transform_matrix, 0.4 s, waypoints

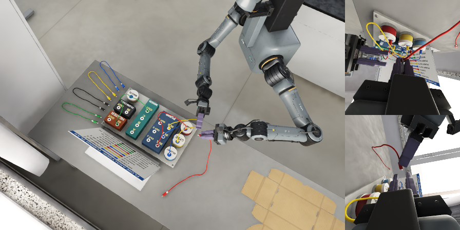R 483 371 905, 42 91 0, 0 0 100, 20. L 477 433 916, 75 -33 -57, 40 91 1, 12. Base. Camera 810 874 2249, -14 -40 -91, -97 24 4
right matrix: -0.907 0.003 0.421 0.483 0.421 -0.004 0.907 0.371 0.005 1.000 0.002 0.905; gripper: 0.020
left matrix: -0.523 0.404 0.751 0.477 0.240 0.915 -0.325 0.433 -0.818 0.010 -0.575 0.916; gripper: 0.012
base: 0.000 0.000 0.000

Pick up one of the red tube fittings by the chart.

right matrix: -0.907 0.003 0.422 0.483 0.422 -0.004 0.907 0.371 0.005 1.000 0.002 0.905
left matrix: -0.519 0.424 0.742 0.469 0.247 0.905 -0.345 0.427 -0.818 0.004 -0.575 0.918; gripper: 0.000
